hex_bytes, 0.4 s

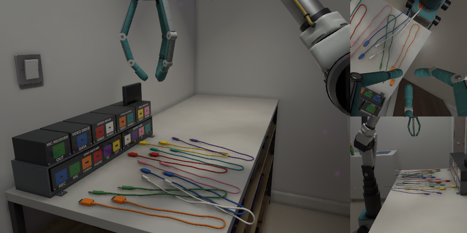R -42 60 572, 0 100 0, -37 0 -93, 26, tips 0 -19 200, 17 10 200, -17 10 200. Base. Camera 393, 0 25 97, 100 1 0

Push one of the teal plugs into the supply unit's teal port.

68D5A98BB7767B470DD9D8008008008008008008008008008007FC7FF
